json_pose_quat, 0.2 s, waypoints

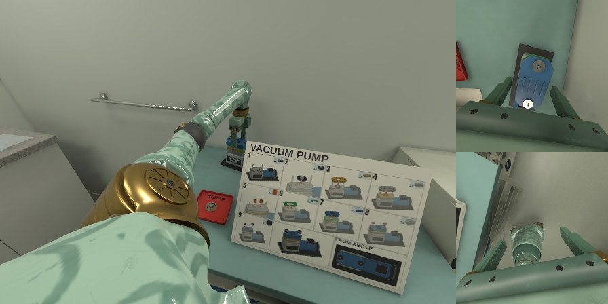R 448 -157 1022, 0 0 -100, 0 -100 0, 110. L 423 677 978, 0 1 -100, 79 61 0, 78. Base. Head 67 33. Camera 117 82 1353, 33 77 -55, 92 -39 0
{"right": {"position": [0.448, -0.157, 1.022], "rotation": [0.001, 1.000, 0.000, -0.002], "gripper": 0.110}, "left": {"position": [0.423, 0.677, 0.978], "rotation": [0.003, -0.441, -0.898, -0.004], "gripper": 0.078}, "base": [0.000, 0.000, 0.000], "head": [1.169, 0.580]}

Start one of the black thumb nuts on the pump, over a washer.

{"left": {"position": [0.418, 0.680, 1.003], "rotation": [0.001, -0.417, -0.909, -0.004]}}
